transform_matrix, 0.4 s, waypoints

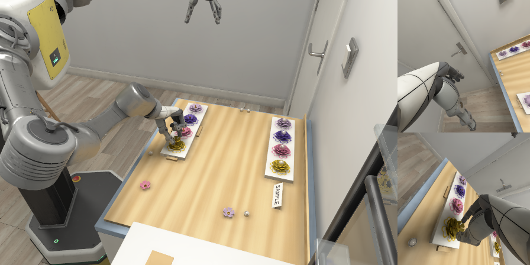R 517 -214 74, 28 -20 -94, 60 80 1, 14, tips 15 29 134, 17 72 136, 7 47 77, -11 44 68. L 643 189 336, 0 0 -100, -100 0 0, 104, tips 9 10 133, 25 -112 135, 6 -113 135, -11 -113 131. Base. Camera 524 -952 702, 8 77 -64, 100 -9 1
right matrix: -0.747 0.605 0.277 0.517 0.571 0.796 -0.200 -0.214 -0.341 0.009 -0.940 0.074; gripper: 0.014; thumb: 0.015 0.029 0.134; index: 0.017 0.072 0.136; middle: 0.007 0.047 0.077; ring: -0.011 0.044 0.068
left matrix: 0.000 -1.000 -0.002 0.643 -1.000 0.000 0.001 0.189 -0.001 0.002 -1.000 0.336; gripper: 0.104; thumb: 0.009 0.010 0.133; index: 0.025 -0.112 0.135; middle: 0.006 -0.113 0.135; ring: -0.011 -0.113 0.131
base: 0.000 0.000 0.000

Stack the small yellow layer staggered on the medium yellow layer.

right matrix: -0.742 0.612 0.275 0.517 0.577 0.791 -0.202 -0.215 -0.341 0.009 -0.940 0.071; gripper: 0.000; thumb: 0.015 0.032 0.134; index: 0.016 0.069 0.135
left matrix: 0.000 -1.000 -0.002 0.642 -1.000 0.000 0.001 0.189 -0.001 0.002 -1.000 0.336
